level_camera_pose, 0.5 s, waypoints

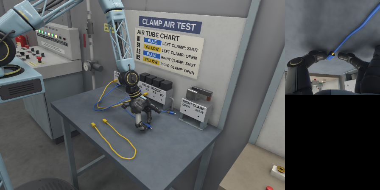R 56 570 814, 39 91 -12, 37 -4 93, 29, tips 0 -27 158, 30 125 157, 0 25 160, -30 125 157. Camera 577, 2 43 90, 100 -5 0
R514642454539591488537496593029t500500500i500500500m500500500r500500500

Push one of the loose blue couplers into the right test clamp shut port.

R514643453539591488538496593021t500504500i500499501m500496500
